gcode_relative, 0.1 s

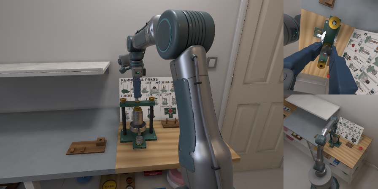R 546 130 250, -1 0 -100, 100 2 -1, 26. Base. Camera -180 167 515, 93 -8 -35, -9 -100 -1

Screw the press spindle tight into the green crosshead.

G91 G1 X-1.0 Y-2.9 Z-0.2 A0.2 B0.2 C-12.7 S16.7
